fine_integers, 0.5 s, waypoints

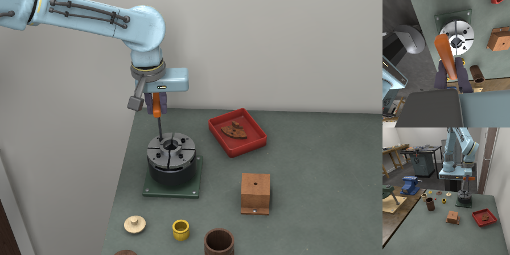R 567 264 201, 1 -2 -100, 100 9 1, 16. Camera 783 -719 1058, -10 73 -68, 99 10 -5
56700,26368,20069,21115,22999,-83,1587

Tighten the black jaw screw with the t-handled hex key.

55794,27174,19831,28403,13124,-305,34
